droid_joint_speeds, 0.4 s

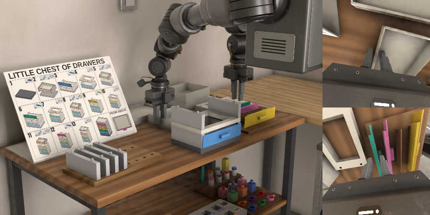R joints 91 37 -121 111 -61 -10 75, 448 -273 871, 0 0 -100, -100 6 0, 21. L joints 78 -17 -131 33 -58 23 -33, 602 8 809, 0 0 -100, -6 -100 0, 21. Torso joints 800. Camera -587 1286 1361, 65 -71 -28, -74 -68 0

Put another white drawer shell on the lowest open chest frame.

[0.00, 0.00, 0.00, 0.00, 0.00, 0.00, 0.00, 0.81, 0.01, 0.01, 0.01, 0.01, 0.00, -0.01, 0.00, 1.00, 0.000]
